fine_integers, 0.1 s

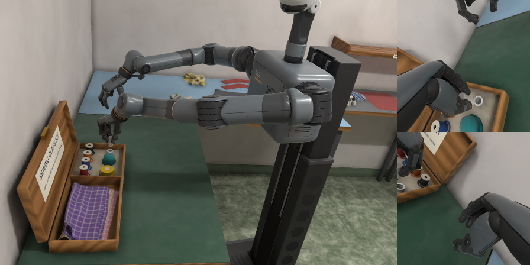R 600 -444 944, 0 -1 -100, 98 20 0, 34, tips 17 22 124, 26 72 125, 6 72 125, -13 40 67. L 623 -230 898, 1 0 -100, -64 77 0, 7, tips 16 -35 124, 25 -59 125, 6 -58 125, -14 -43 56. Camera 715 984 1625, -31 -82 -48, -95 29 12
60018,-44429,94385,19769,24312,-129,3392,1682,2174,12368,2584,7240,12470,560,7193,12463,-1311,4032,6676,62316,-22966,89758,-10725,29445,-6,725,1596,-3491,12425,2457,-5911,12511,560,-5821,12459,-1354,-4257,5622

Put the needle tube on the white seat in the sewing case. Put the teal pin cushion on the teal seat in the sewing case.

60009,-44419,94386,19770,24315,-123,3394,1674,2153,12369,2593,7232,12472,560,7191,12467,-1312,4032,6748,62507,-23462,89635,-10731,29415,-42,0,1853,-4759,12087,2358,-4925,12155,560,-5495,12330,-1336,-4213,5627
